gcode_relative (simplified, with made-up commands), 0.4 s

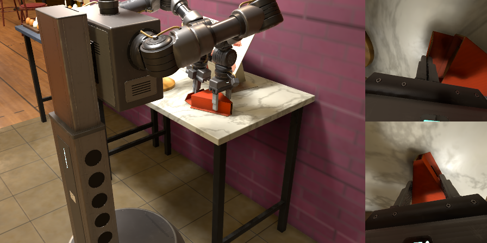R 459 -112 827, -1 3 -100, -100 -6 1, 61. L 451 45 838, -1 16 -99, 4 -99 -16, 2. Base. Camera -537 -1165 1497, 53 71 -46, 79 -61 -2

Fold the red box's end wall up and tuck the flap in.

T1 G91 G1 X0.0 Y0.0 Z0.0 A0.0 B0.0 C0.0 S56.4
T2 G91 G1 X0.6 Y0.5 Z-0.5 A-0.1 B0.2 C-0.2 S14.5
